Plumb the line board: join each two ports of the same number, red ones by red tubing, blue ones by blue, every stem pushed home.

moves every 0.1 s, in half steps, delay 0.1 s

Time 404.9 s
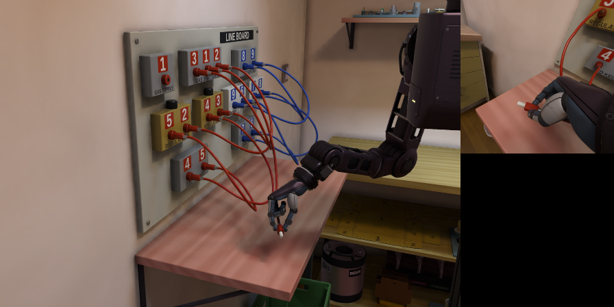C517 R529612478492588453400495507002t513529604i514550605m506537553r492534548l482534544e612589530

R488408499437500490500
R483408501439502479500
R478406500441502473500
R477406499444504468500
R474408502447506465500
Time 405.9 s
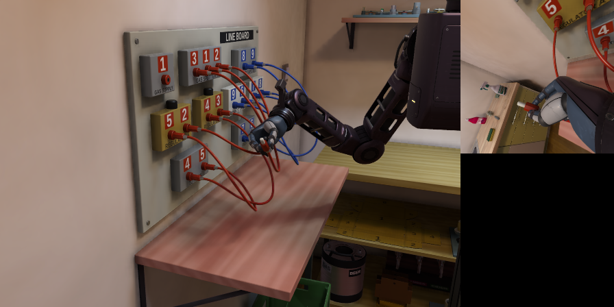C517 R518563478504510401414551502002t513529604i514550605m506537553r492534548l482534544e593583540

R463426509464520452500e450468522
R457432510466522453500e451468516
R453436512466524453500e453466517
R448444516467528452500e455464513
R443452520470530451500e457468503
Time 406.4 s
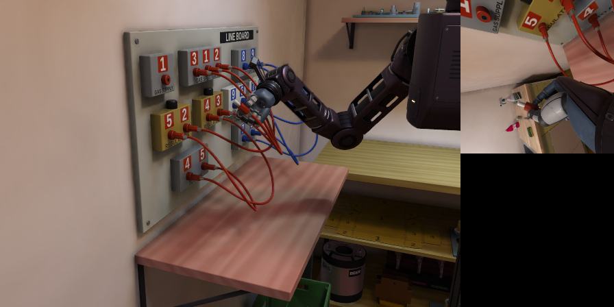C517 R506544482483481403442581494002t513529604i514550605m506538552r492535547l482535543e580574545

R440460522472532452500e459468504
R437468523472534455500e461466505
R436474525473538453500e461468498
R436478525475538455500
R438484521477538458500
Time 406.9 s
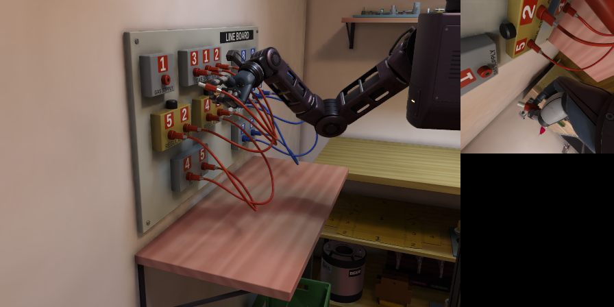C517 R488535489445473421477596484002t513529604i514550605m506538552r492535547l482535543e569565546

R442486519481536463500e461480465
R453490517486528471500e464488452
R465496513491518482500e473496451
R481498504497510491500e486500467
hold
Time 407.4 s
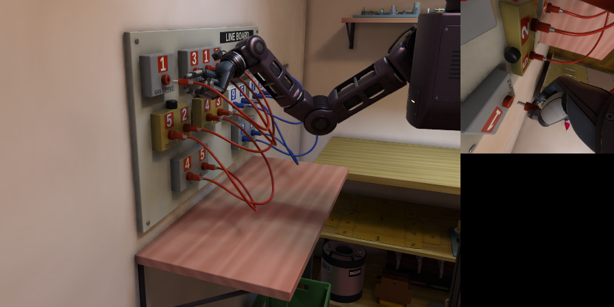C517 R475533495423481439497596473002t513529604i514550605m506538552r492535547l482535543e560561536

hold
R504500498
hold
Rt505523490r500501500
R503498495
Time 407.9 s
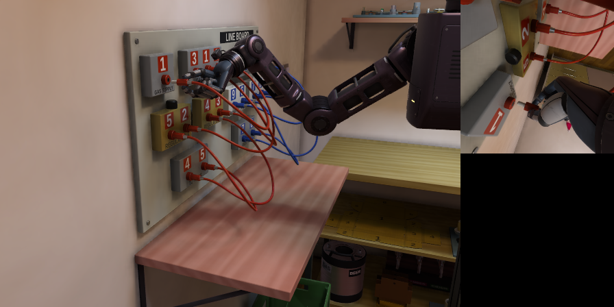C517 R475533495422482440497596474002t513529604i514550605m506538552r492535547l482535543e559561535

hold
hold
hold
hold
hold
R499496497505498511500
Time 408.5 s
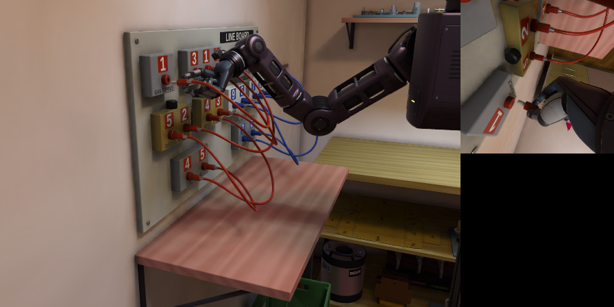C517 R475533495422482440497596474002t515529604i514550605m506538552r492536547l482535543e559561535

R497496498508496520500e508500520
R497496498508496517500e507496529
R496498499
R494498501e499490516
R493498500e499488516
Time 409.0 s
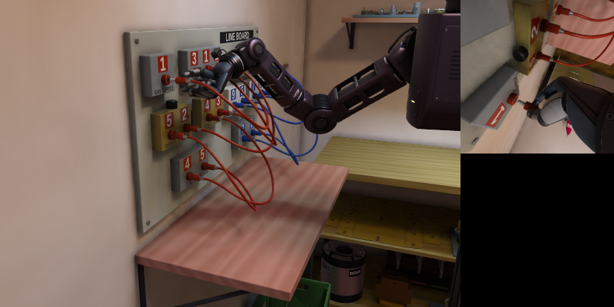C517 R474532495425477438488597478002t515529604i514550605m506538552r492536547l482535543e560560538

R493498500e498490511
R493500500e498494503
hold
hold
hold
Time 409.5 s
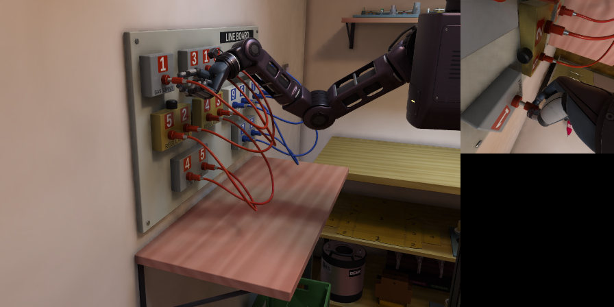C517 R472532496425477437488597478002t515529604i514550605m506538552r492536547l482535543e560558541

R496498499498498496500t502523490
R490498501496498492500
R486498503495498489500
R485500504497498491500
R485500504
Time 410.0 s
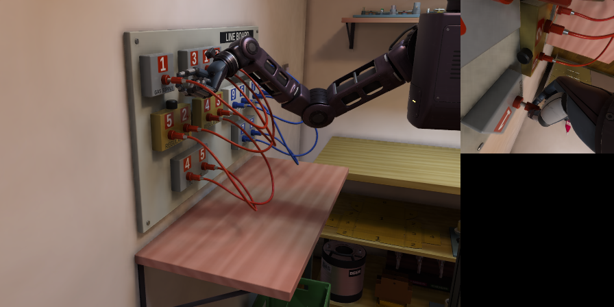C517 R471532496425479437493597475002t512529604i514550605m506538552r492536547l482535543e558557540

hold
hold
hold
Rt507522490
R497500498501502503500t504513495i502487495
R502500494505504511500t500501500i500499500
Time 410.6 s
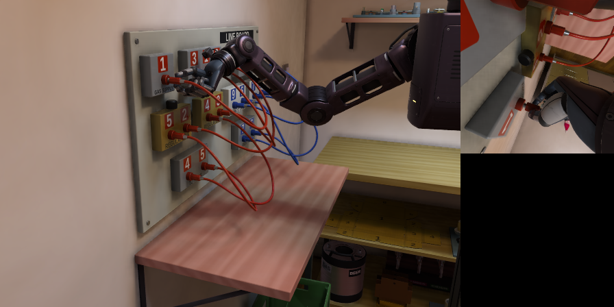C517 R470532497425480437495597475002t512530604i514551605m506538552r492536547l482535543e557555540

R504500493506504513500t499498500i500502500
R504498493503502509500t499498500i500502500
R506498494
R511498491
R518500488
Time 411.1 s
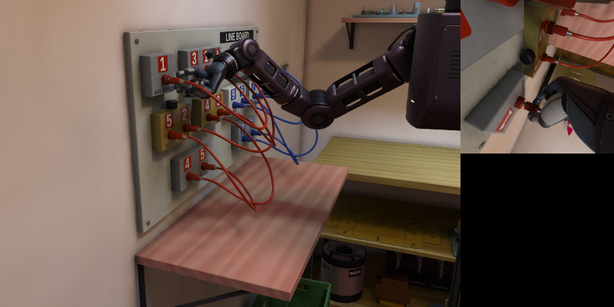C517 R470532496425476438488597477006t511527604i514554605m506538552r492536547l482535543e559558540

R522500486
R519500486
R511500491t500498500i500499500m500500502r500499501l500499501
Ri499499500m500499505r500499504
R502498497t501498500i499500500m500500506r500499503l500498504
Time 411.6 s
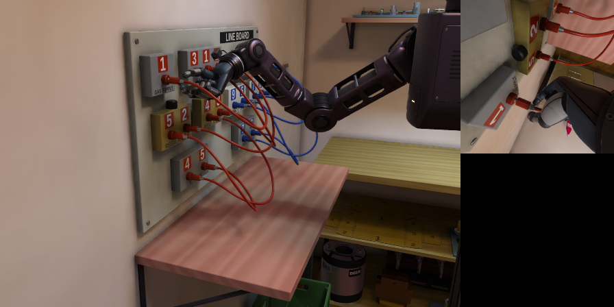C517 R474532494425476438488597477007t511526604i514553605m506538553r492535548l482535543e561560540

Rm500499504r500499506
Rt501503500i500496500m500500506r500499506l501499506
hold
Rt500503501
Rt500503501i500496500
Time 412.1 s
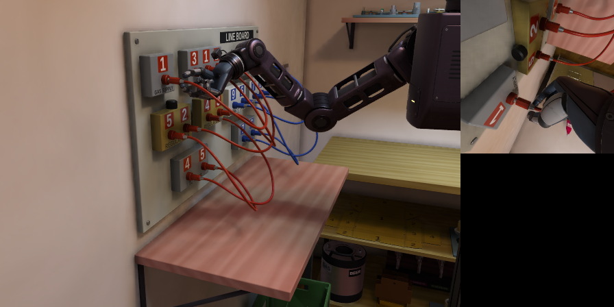C517 R474532494425476438488597477003t512527604i513550605m506537562r492534556l482533549e561560540

Rt500503500i500496500
Rt500505500i500495500
Rt500505500i501495500
Rt500505500i501494499
Rt500507499i501493498
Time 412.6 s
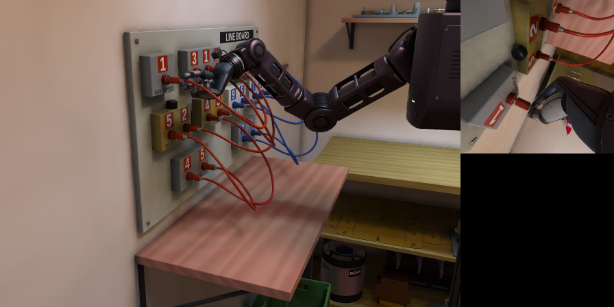C517 R474532494425476438488597477000t512530605i513547606m506537562r492534556l482533550e561560540

Rt500509499i501493498
Rt500508498i501494498
Rt502517493i503483493m500500498r500500498l500500499
R499500497t503526488i505472487m500500497l500500498
Rt504530485i506469484r500500497
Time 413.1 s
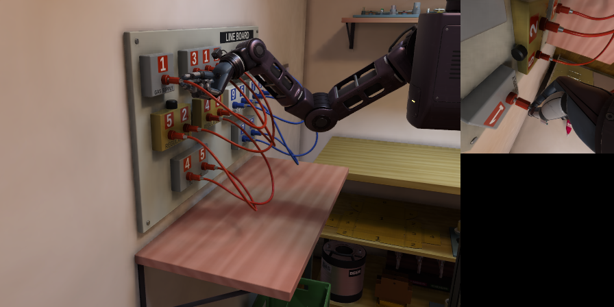C517 R474532494426476438488597477000t513533605i515547606m506537561r492534555l482533550e561560540

Rm500500497l501500498
Rm500500497r500500498l501500498
Ri506470484r500500498
Rm500500497r500500498l500500498
R493500500r500500498l500500498
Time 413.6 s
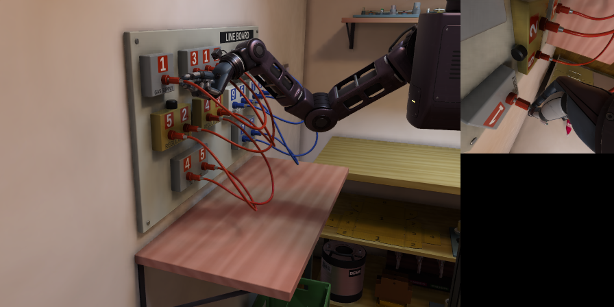C517 R474532494425476438488597477000t513532605i514545606m506537557r492534552l483533547e561560540

R481502507m500500498r500500498
R473504511m500500498r500500498l500500498
R466504516m500500498r500500498l500501498
R466506516
R470508513m500501499r499501499
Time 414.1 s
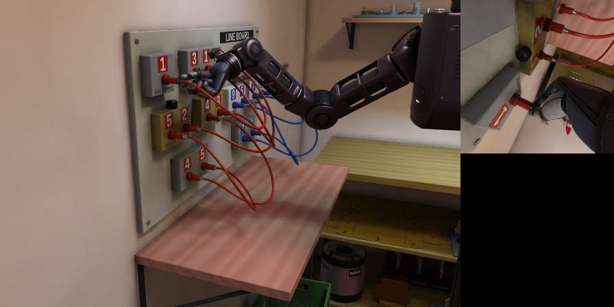C517 R472532495426476437488597477000t512534605i514543606m506537554r492533549l482534544e559558540

Rl500501499
hold
Rr500501499
R478508507
R489504502r500501499
R498504496r500501499
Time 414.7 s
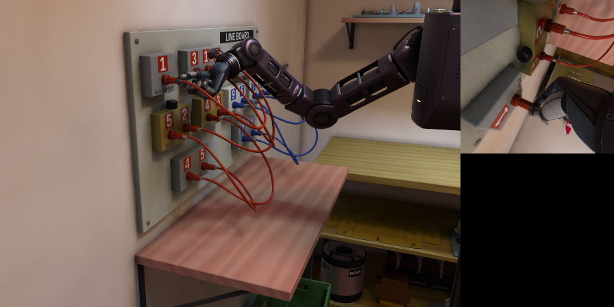C517 R472532495426476437488597477000t512534605i514543606m506538553r492535547l482535543e559558540

R504502493
R508500491
Rr500501500
hold
R503500495t504526488i505475487
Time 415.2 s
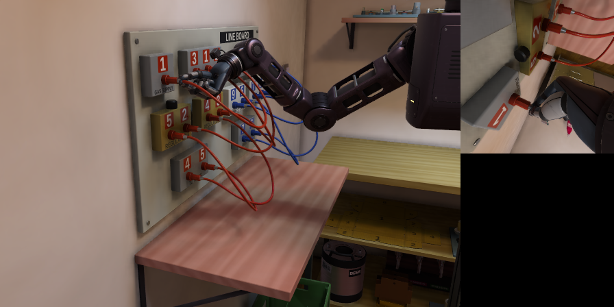C517 R473532495425476438488597477000t512534605i514543606m506538553r492536547l482535542e560559540

Rt504528486i506473485
Rt504526488i505475487l500500501
R503500495t502510495i502491495m500499503r500499503l501499503
Rt501490499i499511500m500500505r500497505l501498505
Rt500482500i498520500m500498507r500498507l501498506
Rt500481499i498521499m500499507
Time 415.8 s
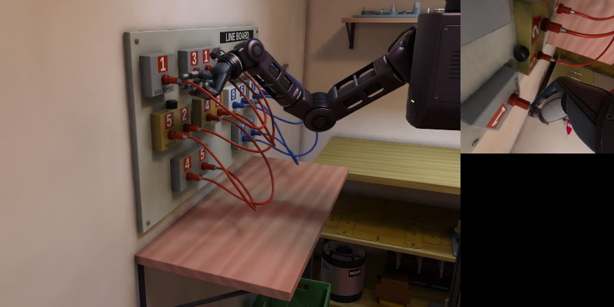C517 R473532494425476438488597477000t512530604i514546605m506537556r492534551l483533546e560559540

Rt500487500i498517499m500498504r500500504l500500502
R503498499t500495500i499505500m500500502l500500501
Rl500500501
R506500502i500498501
R514504512503500499500t500501500
